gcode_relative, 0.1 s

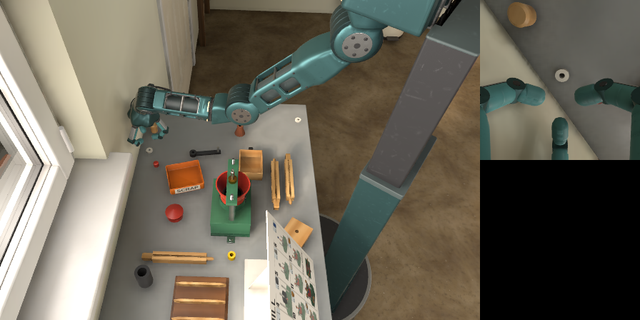R 595 225 68, 7 4 -100, -91 42 -4, 36, tips 0 -26 136, 22 13 136, -23 13 136. Base. Camera -158 759 1042, 36 -52 -78, -80 -60 3

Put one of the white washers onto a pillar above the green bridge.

G91 G1 X0.0 Y0.0 Z-7.6 A0.0 B0.0 C0.0 S36.3
